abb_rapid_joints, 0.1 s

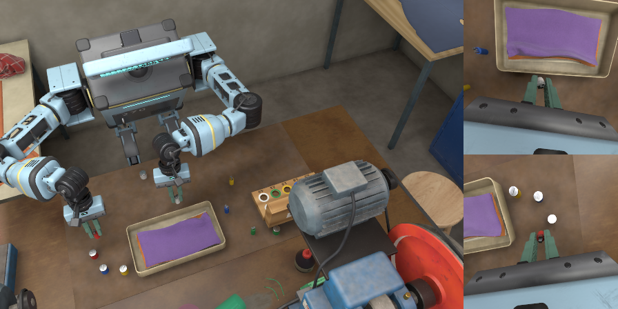R joints 126 54 -80 106 81 -91 51, 571 -282 98, 26 0 -97, 0 -100 0, 15. L joints 132 13 -86 94 82 -90 72, 545 -8 100, 26 -4 -97, -16 -99 -1, 15. Torso joints 265. Base. Camera 1292 -89 1239, -58 22 -78, 37 93 -1
T_ROB_R: MoveAbsJ [125.8,53.7,-79.6,105.6,81.1,-90.7,51.3], vmax, fine, tool0;
T_ROB_R: g_MoveTo 14.9;
T_ROB_L: MoveAbsJ [131.5,13.0,-86.3,94.0,81.7,-90.2,71.6], vmax, fine, tool0;
T_ROB_L: g_MoveTo 14.9;
Set_torso [265.0];
Set_base [0.0,0.0,0.0];

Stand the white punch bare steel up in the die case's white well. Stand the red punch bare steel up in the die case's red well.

T_ROB_R: MoveAbsJ [128.2,54.4,-81.3,107.6,82.5,-90.5,52.9], vmax, fine, tool0;
T_ROB_R: g_MoveTo 0.5;
T_ROB_L: MoveAbsJ [132.3,9.6,-86.5,89.2,81.4,-91.5,76.7], vmax, fine, tool0;
T_ROB_L: g_MoveTo 0.0;
Set_torso [260.5];
Set_base [0.0,0.2,0.0];
